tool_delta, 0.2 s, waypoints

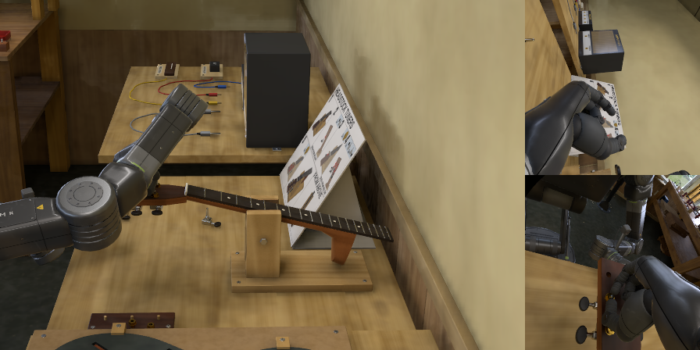R -244 673 1469, 0 100 0, -94 -1 34, 1, tips 18 35 106, 19 58 107, 6 44 72, -10 41 65, -21 39 58. L -283 690 1604, 81 -58 -3, -14 -14 -98, 20, tips 15 -22 124, 15 -72 125, 6 -43 74, -10 -41 66, -21 -39 59. Base. Camera 865, 1 39 92, 100 -2 0

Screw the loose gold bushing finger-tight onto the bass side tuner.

R499498500501500576499t500506497i501495498m500500497r500500497l500500498 L538478532457505542501t500500500i500500500m500500500r500500500l500500500 B500500500
